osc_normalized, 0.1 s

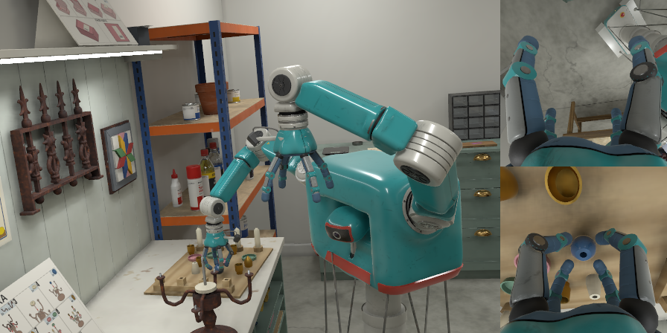R 300 -554 40, 0 0 -100, 100 -9 0, 44, tips 0 -28 123, 29 0 123, 0 29 123, -29 0 123. L 384 274 490, 0 0 -100, 0 -100 0, 126, tips 0 73 123, 73 0 123, 0 -73 123, -73 0 123. Base. Camera 891 1271 774, -37 -91 -20, -91 39 -9

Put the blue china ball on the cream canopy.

[0.003, -0.005, -0.011, 0.000, 0.000, 0.000, 0.51, 0.000, -0.026, -0.006, 0.024, 0.000, -0.005, 0.000, 0.018, -0.005, -0.018, 0.000, -0.005, 0.000, 0.000, 0.000, 0.000, 0.000, 0.000, -1.00, 0.000, 0.000, 0.000, 0.000, 0.000, 0.000, 0.000, 0.000, 0.000, 0.000, 0.000, 0.000, 0.000, 0.000, 0.000]
